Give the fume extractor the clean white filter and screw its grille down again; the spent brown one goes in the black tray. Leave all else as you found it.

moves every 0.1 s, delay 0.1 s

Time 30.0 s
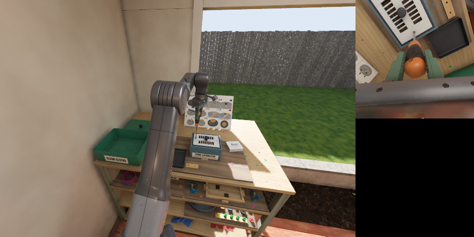C532 R532613433498600500443499418033e494545349

hold
hold
R499502499
R500505499500496500500
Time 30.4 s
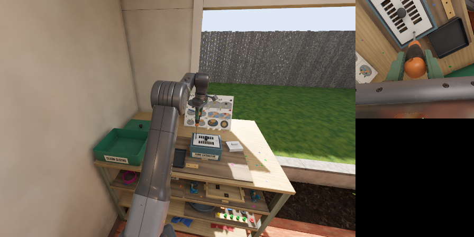C532 R532613433498600500443499418033e494545349

R500504499500476500500
R500502500500454500500
R500502501500443500500
R500502501500441500500
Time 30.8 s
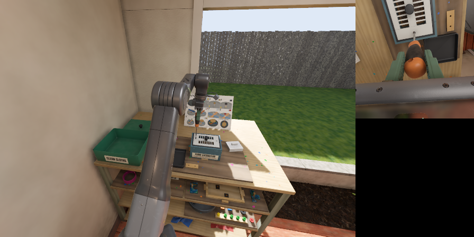C532 R532614434498600499484499401033e495545350

R499502500500441500500
R498502500500440499500
R498502500500440499500
R498502500500441500500
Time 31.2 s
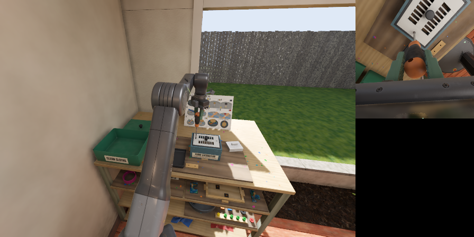C532 R532614435500600499565499424033e494546351

R498502500500441500500
R497502499500440499500
R497502499500440499500
R498502498500440500500
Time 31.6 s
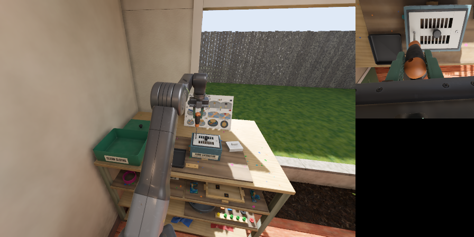C532 R531614435501600499600499501033e494546352

R498502498500440500500
R498502497500441500500
R498502497500441499500
R498502497500441500500
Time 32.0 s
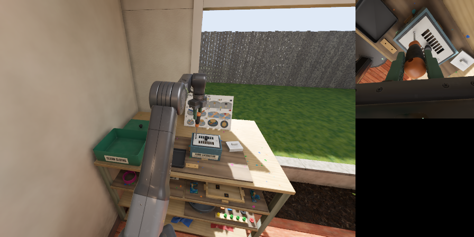C532 R531614435501600500564499577033e493545351

R499502496500440500500
R499502496500440500500
R500502496501440500500
R500502496500441500500
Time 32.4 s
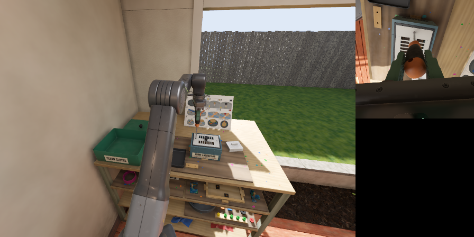C532 R530614434501600501481499598033e493544349

R501502497500441500500
R501501497500444500500
R500498497500465500500
R499495498500491500500
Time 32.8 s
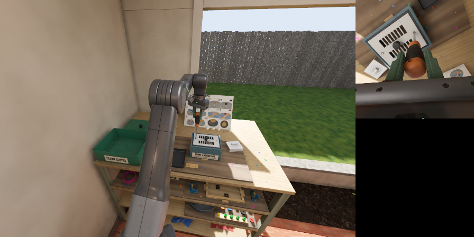C532 R531614433500600501420499560033e493543348

R498494499500521500500
R498496500501545500500
R499498500501557499500
R499498500500559499500
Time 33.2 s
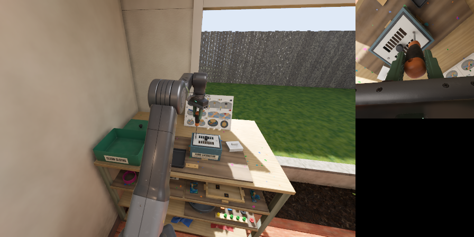C532 R530613433500600502444499583033e493543348

R499499500500559500500
R500499501500558500500
R500499501500558500500
R500499501500559500500
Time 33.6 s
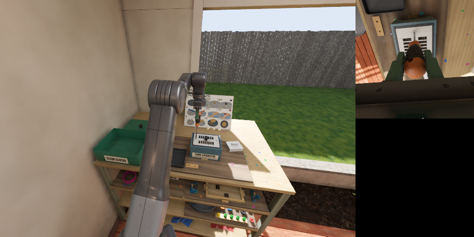C532 R530613434502600501527499596033e492544349

R501498500500559500500
R502498499500559500500
R502499499500559500500
R502499499500559500500
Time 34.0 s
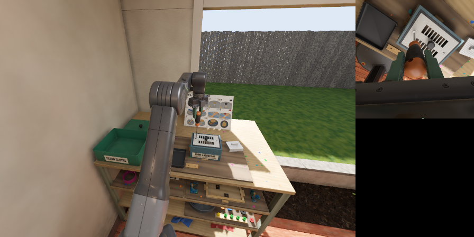C532 R531613435502600499591499541033e493545350

R502499498500559500500
R501499498500559500500
R501499498500559500500
R501499497500559500500
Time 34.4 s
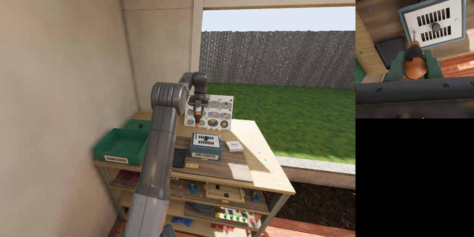C532 R532613435500600498590499456033e494547351

R501499496501559500500
R500498496501559500500
R500498496500559500500
R500499497500559500500
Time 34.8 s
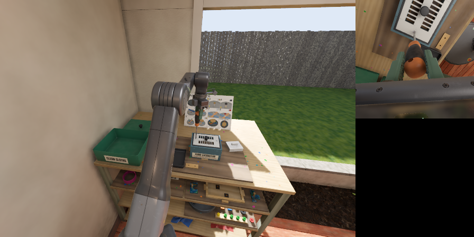C532 R532613434498600499524499403033e494546351

R499499497500559500500
R499499496500555500500
R499502497500534500500
R499506498500509500500
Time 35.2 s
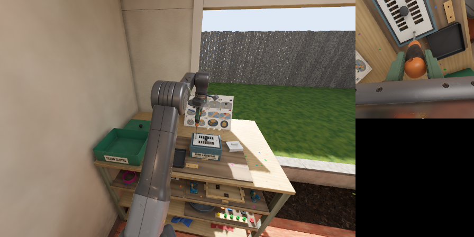C532 R532613433498600500447499415033e494545349

R499504500500478500500
R500501500500454500500
R500501501500443500500
R500502501500440500500
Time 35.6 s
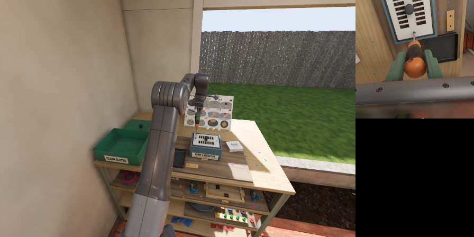C532 R533614434498600499483499401033e495545350

R499501501500440500500
R498501501500440500500
R498501500500440499500
R498501500500440500500
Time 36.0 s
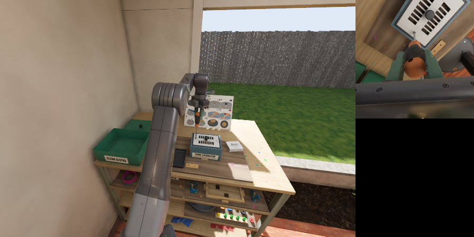C532 R532614435499600498565499424033e494547351

R498501499500440500500
R497501499500440500500
R497501498500440499500
R497501498500440499500
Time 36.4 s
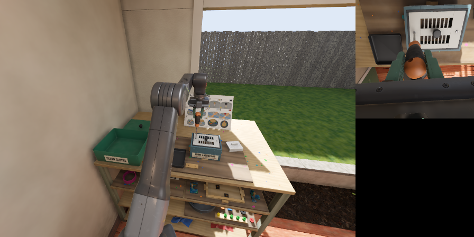C532 R531614435501600499600499501033e494546351

R498501498500440500500
R498502497500440500500
R498502497500440500500
R498501497500440500500
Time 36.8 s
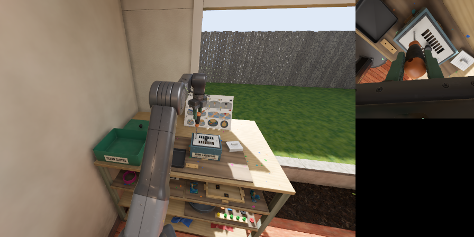C532 R531614435501600500564499577033e493545350

R499502497500440500500
R499502496500440500500
R500502496501440500500
R500502496500440500500
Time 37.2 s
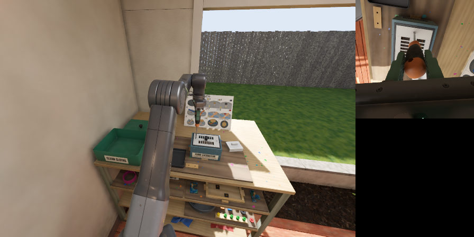C532 R530614434501600501482499598033e493544349

R501502497500440500500
R501502497500444500500
R500502498500464500500
R500502498500486500500
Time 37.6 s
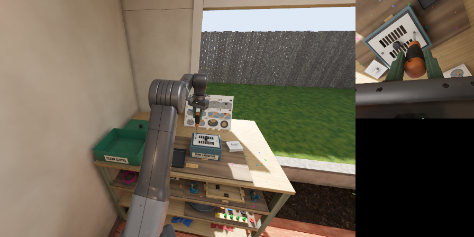C532 R531614433500600502416499555033e493543348

hold
R499502498500499500500
R499501499
R499498499
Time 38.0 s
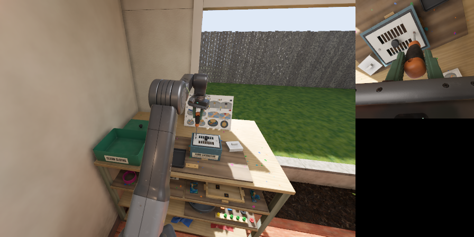C532 R531614433500600502414499551033e493543348

R499495499500503500500
R498494499501523500500
R498495499501546500500
R498498500500557500500
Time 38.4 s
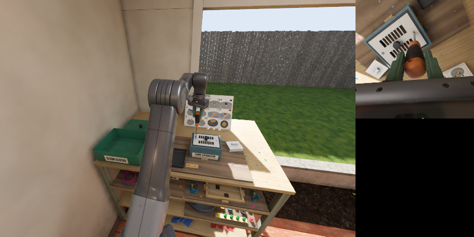C532 R530613433500600502428499569033e493543348

R499499501499559500500
R499499501500559500500
R500499500500559499500
R500498500500558500500
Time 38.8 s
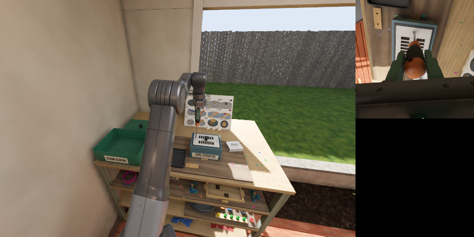C532 R530613434501600501506499600033e492544349

R501499500500558500500
R501499500500559500500
R501499500500559500500
R502499500500559500500
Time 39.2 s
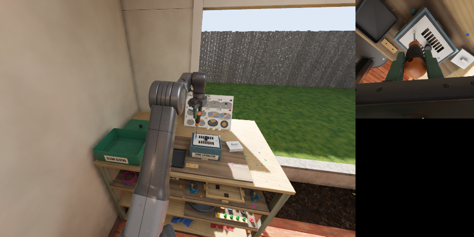C532 R531612435502600499580499560033e493545350

R502499499500559500500
R502499498500559500500
R501498497500559500500
R501498497500559500500
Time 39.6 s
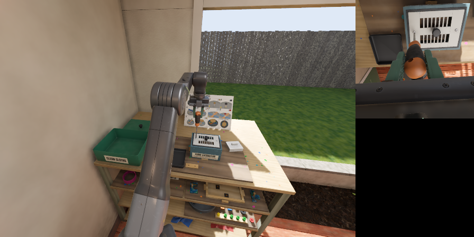C532 R532613435501600498597499477033e493546351

R501499497500559500500
R501499497500559500500
R501499497500559500500
R500498496500559500500
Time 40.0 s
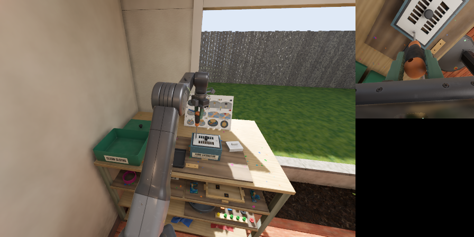C532 R532613434499600498545499411033e494546351

R499499496500559500500
R499499496500559499500
R499499497500555499500
R499502497500534500500
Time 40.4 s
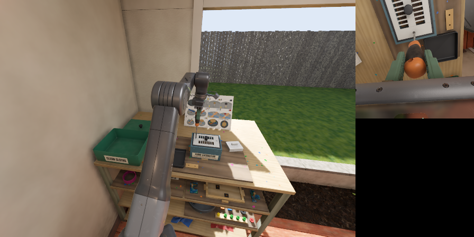C532 R532613433498600499461499408033e494545350

R499506498501509500500
R500504499501478500500
R500502500500454500500
R500502501499443500500
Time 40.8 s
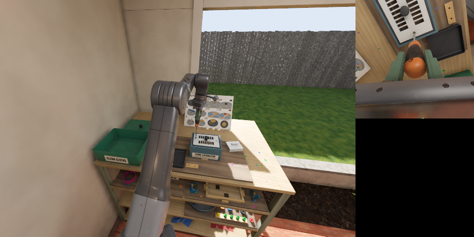C532 R532614433498600500463500407033e494545349

R500502501500440500500
R499502501500440500500
R498502501500440500500
R498502501500440499500
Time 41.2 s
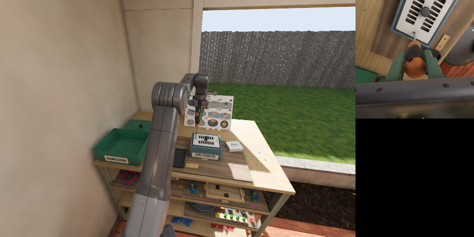C532 R533614434499600499537500407033e495546351

R497502500500440500500
R497502499500440500500
R497502499500440500500
R497502499500440500500
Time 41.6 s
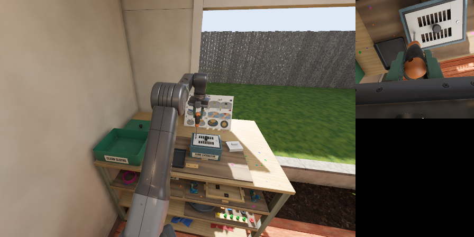C532 R532614435501600499598499479033e494546351

R497502498500440500500
R497502498500440500500
R498502497500440500500
R498502497500440500500
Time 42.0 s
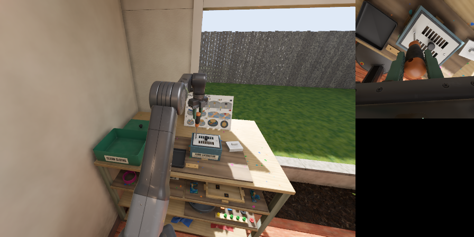C532 R531614435501600500579499562033e493545351

R498502497500440500500
R499502497500440500500
R499502496500440500500
R500502496500440500500
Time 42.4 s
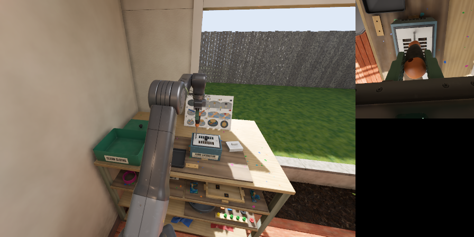C532 R530614434501600501503499600033e493544349

R500502496500440500500
R501502497500440500500
R501501497500444500500
R500498498500464500500
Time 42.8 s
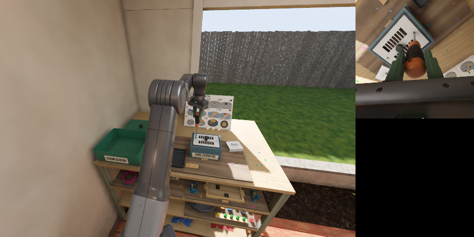C532 R531614433500600501426499567033e493543348

R499495498500490500500
R499494499501521500500
R498495499501546500500
R498498500500557500500
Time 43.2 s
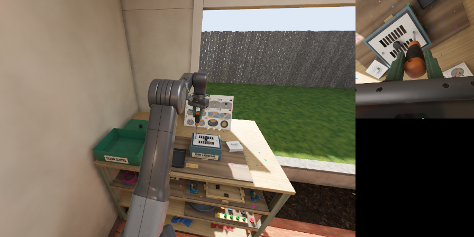C532 R531612433500600502428498569033e493543348

R498499501499559500500
R499499501500559500500
R500499501500559499500
R501498500500559500500
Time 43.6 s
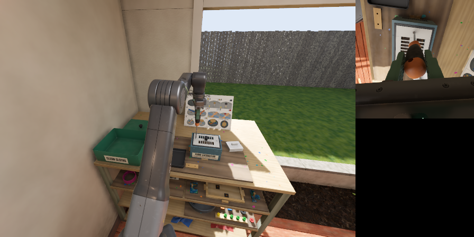C532 R530612434501600501506499600033e492544348

R501499500500558500500
R501499500500558500500
R501499500500559500500
R502499499500559500500
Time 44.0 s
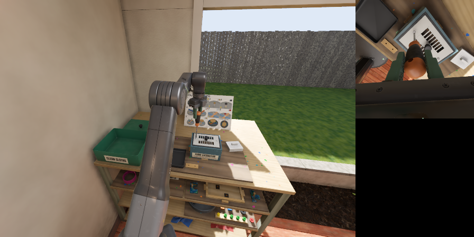C532 R531612435502600500573499568033e493545350

R502499499500559500500
R502498498500559500500
R501498498500559500500
R501499497500559500500
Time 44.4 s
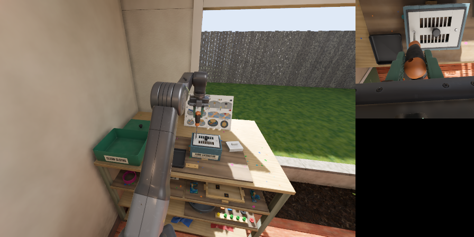C532 R532612435501600498599499488033e493546351

R501499497500559500500
R501499497500559500500
R501499497500559500500
R500499496500559500500
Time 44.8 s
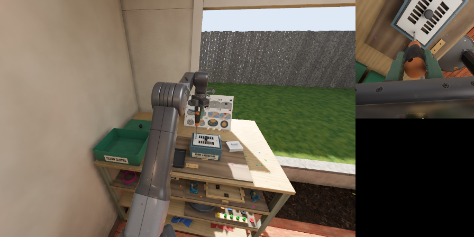C532 R532613434499600498545499411033e494546351

R499498496500559500500
R499498496500559500500
R499499497500555499500
R499499497500535499500
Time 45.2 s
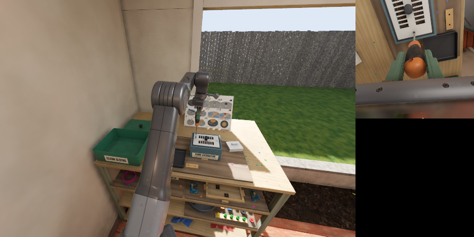C532 R532612433498600499461498408033e495545350

hold
hold
hold
R499503499
R499506500500496500500
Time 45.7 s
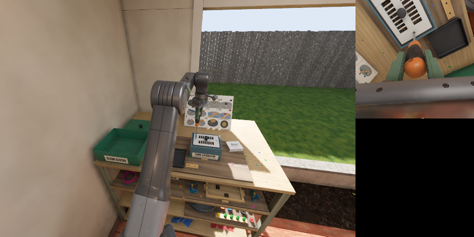C532 R532612433498600500443499418033e494545349

R500504500500476500500
R500501500500455500500
R500501501500443500500
R500502501500441500500
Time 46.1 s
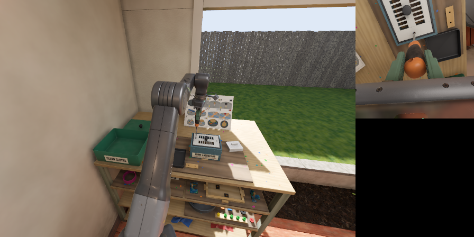C532 R532614433499600499464499407033e494545350

R499501501500440500500
R498501501500440500500
R498501500500440500500
R498502500500441500500
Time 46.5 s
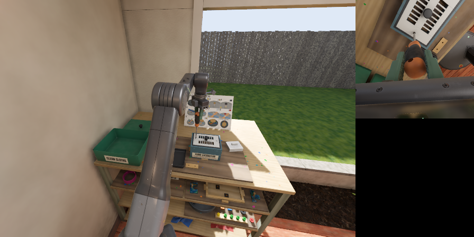C532 R532614435500600498557499418033e494547352

R497501499500441500500
R497501499500440500500
R497501498500440500500
R498501498500440500500
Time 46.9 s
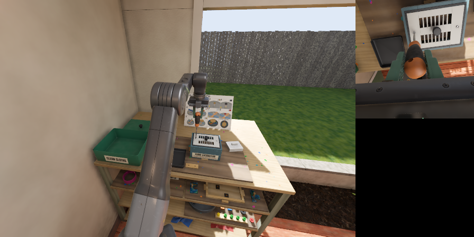C532 R531614435501600499600499490033e493546351

R498501498500440500500
R498501497500441500500
R498501497500441499500
R498501496500440499500
